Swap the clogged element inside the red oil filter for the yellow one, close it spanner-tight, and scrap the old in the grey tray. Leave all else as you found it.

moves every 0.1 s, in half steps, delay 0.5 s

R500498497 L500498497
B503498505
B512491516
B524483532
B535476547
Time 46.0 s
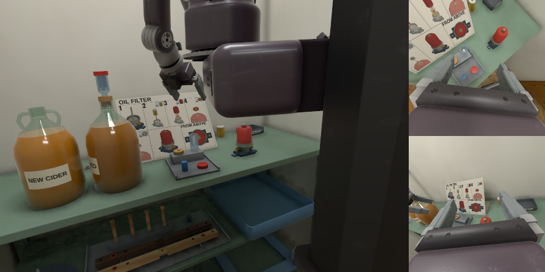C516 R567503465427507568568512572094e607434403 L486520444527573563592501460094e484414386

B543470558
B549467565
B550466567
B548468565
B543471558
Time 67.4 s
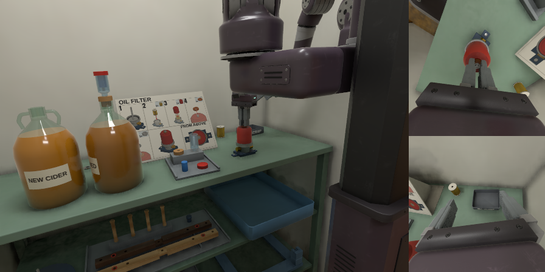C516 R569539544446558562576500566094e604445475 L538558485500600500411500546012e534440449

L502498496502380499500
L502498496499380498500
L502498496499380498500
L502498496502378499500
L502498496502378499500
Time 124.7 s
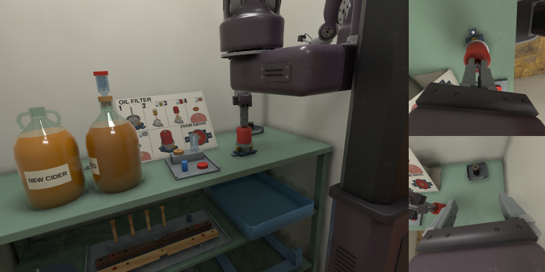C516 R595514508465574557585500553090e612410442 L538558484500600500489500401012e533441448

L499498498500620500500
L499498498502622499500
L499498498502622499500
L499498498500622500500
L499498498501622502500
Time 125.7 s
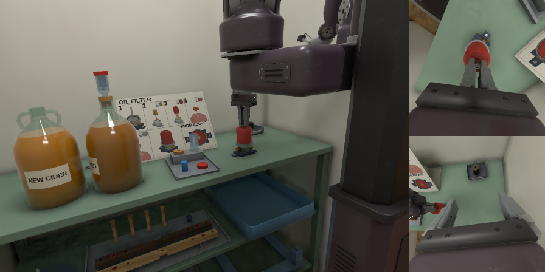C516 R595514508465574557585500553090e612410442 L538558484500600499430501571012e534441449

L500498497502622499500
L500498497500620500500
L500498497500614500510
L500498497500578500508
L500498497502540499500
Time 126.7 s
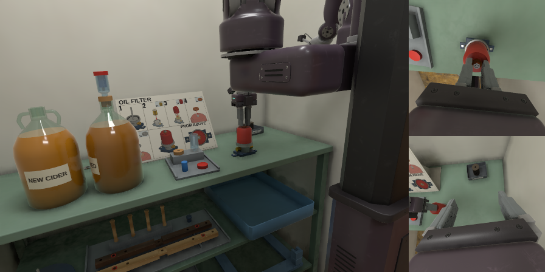C516 R595514508465574557585500553090e612410442 L538558484500600500595500530022e534441449

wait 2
L500498497500450500500
L500498497500400500500
L497498497500380500500
L497498497500378500500
L500498497500378500500
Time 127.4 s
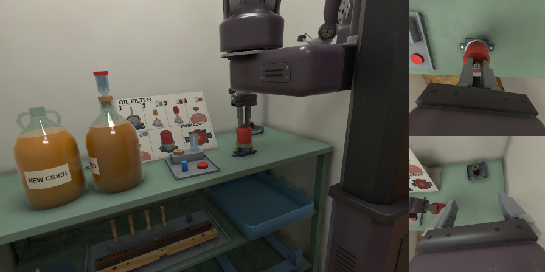C516 R595514508465574557585500553090e612410442 L538558484500600500596500528020e534441449

L500498497501378502500
L499500498500378500500
L500500497500378500500
L500498497500378500500
L499498496500378500500
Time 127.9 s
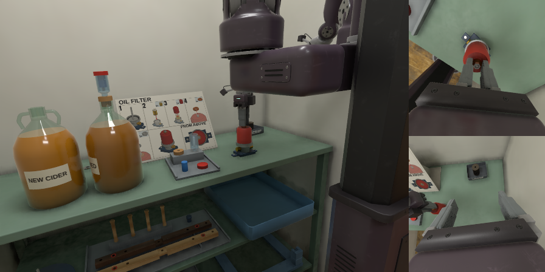C516 R595514508465574557585500553090e612410442 L538558484500600500546500589020e533441449

L497498497500380500500
L499498498500380500500
L499498498500380500500
L500498497500378500500
L500498497500378500500
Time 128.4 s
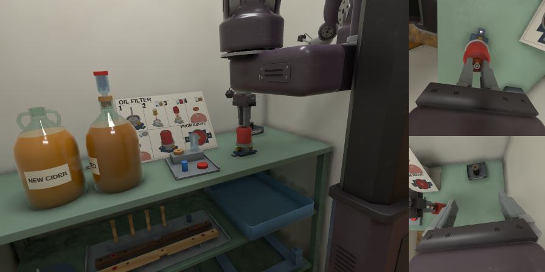C516 R595514508465574557585500553090e612410442 L538558484500600500440500580020e534441449

L500498497500378500500
L499498498502378499500
L499498498502378499500
L499498498500380500500
L499498498500378500500
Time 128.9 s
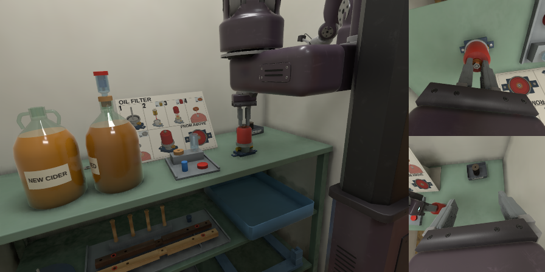C516 R595514508465574557585500553090e612410442 L538558484500600500402500481020e534441449

L500498497501378502500
L500498497501378502500
L500498497500380500500
L499498498500386500489
L499498498500420500500
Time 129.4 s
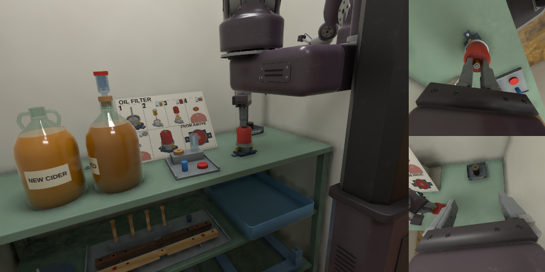C516 R595514508465574557585500553090e612410442 L538558484500600500474500403020e534441449

hold
L499498498503536500500
L499498498502592499496
L499500498500618500500
L499500498500622500500
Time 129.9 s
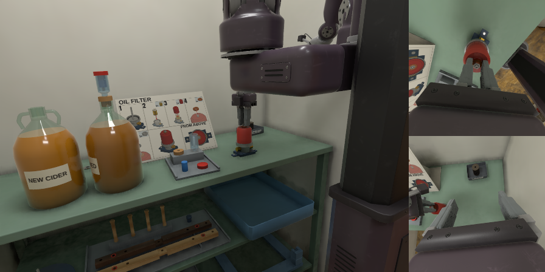C516 R595514508465574557585500553090e612410442 L538558484500600499575500433014e534441449

L499500498500622500500
L499500498500620500500
L499498498500622500500
L499498498500622500500
L499498498500620500500
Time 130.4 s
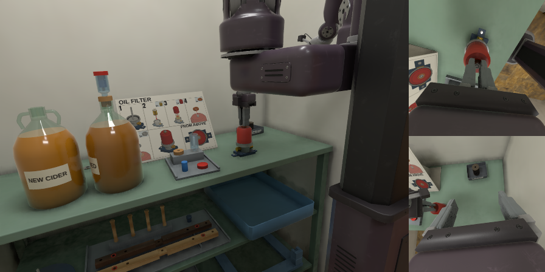C516 R595514508465574557585500553090e612410442 L538558484500600500543500410013e534441449

L499498498502622499500
L499498498500622500500
L499498498500620500500
L499498498500622500500
L499500498500622500500
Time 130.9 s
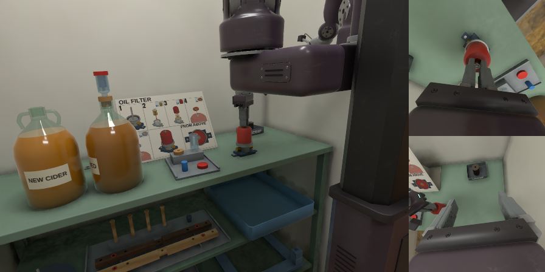C516 R595514508465574557585500553090e612410442 L538558484500600500429500429012e534441449

L499500498500622500500
L499500498500620500500
L499500498500622500500
L499500498502622499500
L499500498502622499500
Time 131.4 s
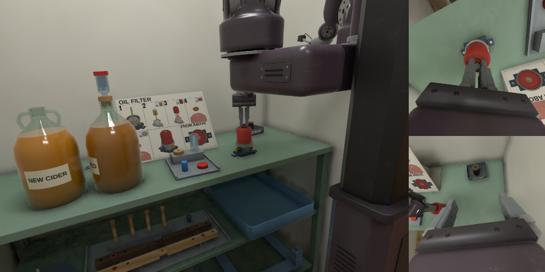C516 R595514508465574557585500553090e612410442 L538558484500600500403500523012e533441449

L499500498500620500500
Re500500500 L499500498501620502500e502496506
L500500497502622499500
L500498497502622499500
L500498497500614500510
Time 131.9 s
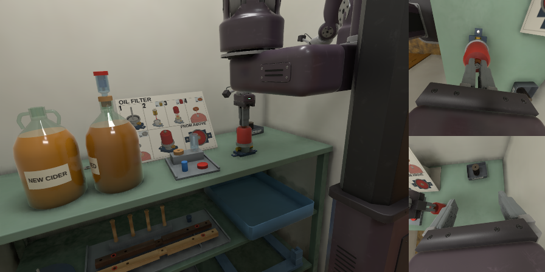C516 R595514508465574557585500553090e612410442 L538558484500600499478501598012e533441449

L499498498500578500508
hold
L497498497502464499500
L499500496500408500500
L500500497500382500500
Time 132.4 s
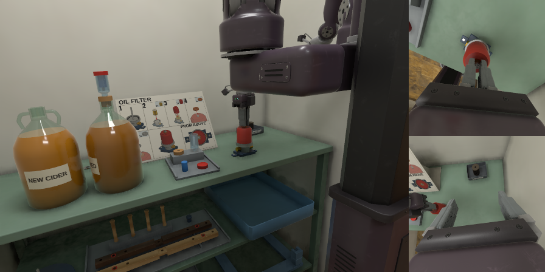C516 R595514508465574557585500553090e612410442 L538558484500600500585500553012e534441449

L500498497501378502500
L499498498501378502500
L500498497500378500500
L500498497500378500500
L499498498500378500500
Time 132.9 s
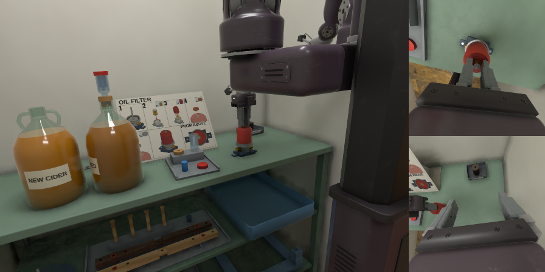C516 R595514508465574557585500553090e612410442 L538558484500600500573500568020e534441449

L499498498500380500500
L499498496500380500500
L499498496500378500500
L500500497500378500500
L499498498500378500500
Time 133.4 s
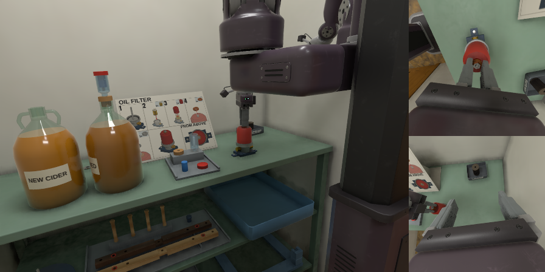C516 R595514508465574557585500553090e612410442 L538558484500600500470500595020e534441449

L499498498500378500500
L499498498502378499500
L500500497502380499500
L499498496500378500500
L499498496500378500500
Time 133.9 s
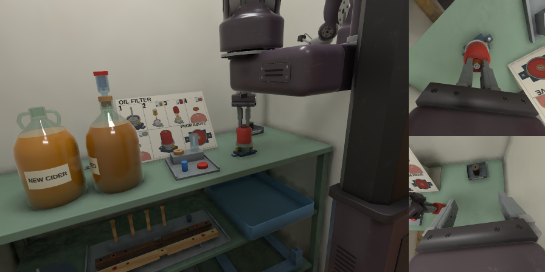C516 R595514508465574557585500553090e612410442 L538558484500600500403500525020e534441449

L499498498500378500500
L499498498500380500500
L499498498500380500500
L500498497501378502500
L500498497501378502500
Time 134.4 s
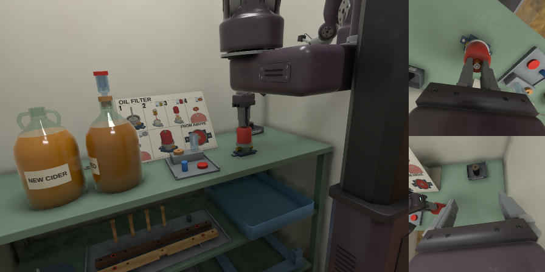C516 R595514508465574557585500553090e612410442 L538558484500600500435500424020e534441449

L500498497500386500489
L499498498500422500500
L499500498500460500500
hold
L499498498503496500496
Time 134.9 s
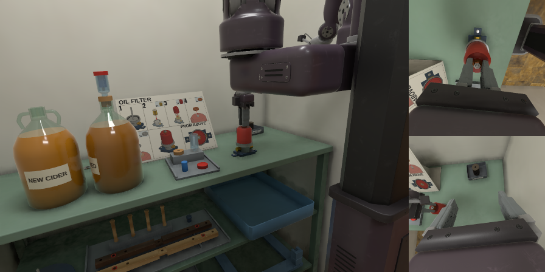C516 R595514508465574557585500553090e612410442 L538558484500600500550500414020e534441449

hold
L499498498500500500500
hold
hold
L499500498500550500500
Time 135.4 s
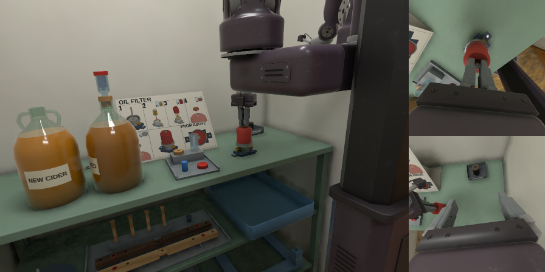C516 R595513508465574557585500553090e612410442 L538558484500600499585500448013e534441449

L499500498500600500500
L499500498502622499500
L499500498502622499500
L499500498500620500500
L499500498500620500500
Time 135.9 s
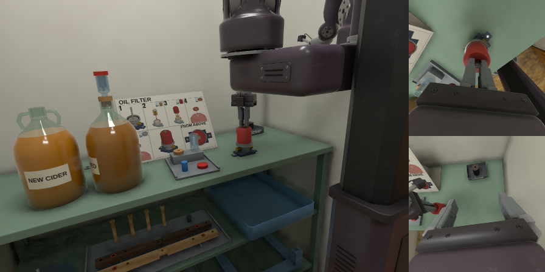C516 R595514508465574557585500553090e612410442 L538558484500600500584500445012e534441449

L499500498500622500500
L500498497500622500500
L500498497500622500500
L500498497500620500500
L499500498500622500500
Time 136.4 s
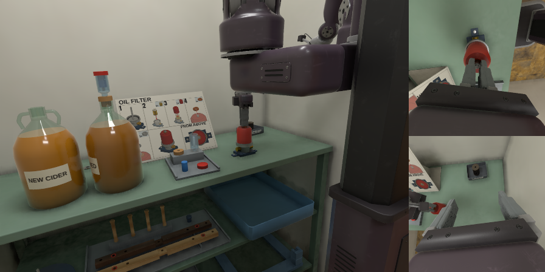C516 R595514508465574557585500553090e612410442 L538558484500600500489500401012e534441449

L499500498500622500500
L499500498500622500500
L499500498500622500500
L499500498500622500500
L499500498500620500500
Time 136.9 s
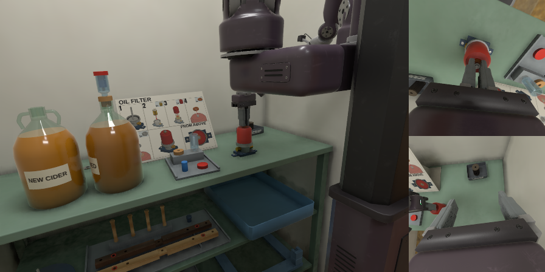C516 R595514508465574557585500553090e612410442 L538558484500600500406500467012e534441449

L499500498500622500500
L499500498502622499500
L499500498502622499500
L499500498500620500500
L499500498501622502500
